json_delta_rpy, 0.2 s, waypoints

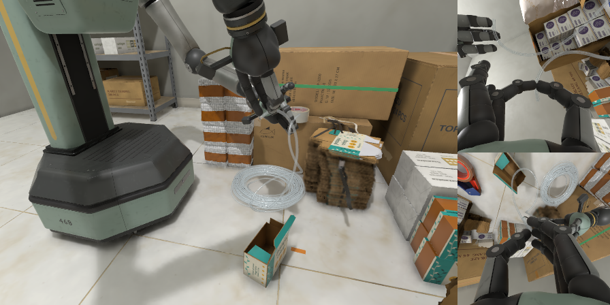R 588 -203 483, 21 43 -88, -55 79 26, 0, tips 0 -13 145, 23 -2 145, 0 4 148, -23 1 146. L 638 -92 418, 49 -87 2, 40 20 -90, 0, tips 0 13 130, 23 -78 146, 0 -3 133, -23 -77 146. Camera 627 -646 603, -24 86 -46, 97 25 -3

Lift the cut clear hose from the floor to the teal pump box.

{"right": {"position": {"x": 4.1, "y": -1.6, "z": -0.3}, "rotation": {"roll": -0.9, "pitch": 0.6, "yaw": 4.5}, "thumb": {"thumb_x": 0.0, "thumb_y": 3.8, "thumb_z": -1.7}, "index": {"index_x": 0.0, "index_y": 0.2, "index_z": 0.1}, "middle": {"middle_x": 0.0, "middle_y": -5.2, "middle_z": -2.1}, "ring": {"ring_x": 0.0, "ring_y": -0.4, "ring_z": 0.0}}, "left": {"position": {"x": -6.6, "y": -12.1, "z": -16.7}, "rotation": {"roll": -0.5, "pitch": 2.0, "yaw": -2.5}, "thumb": {"thumb_x": 0.0, "thumb_y": -9.0, "thumb_z": -6.0}, "index": {"index_x": 0.0, "index_y": 0.2, "index_z": 0.2}, "middle": {"middle_x": 0.0, "middle_y": 13.2, "middle_z": -9.7}, "ring": {"ring_x": 0.0, "ring_y": 0.9, "ring_z": -0.1}}}
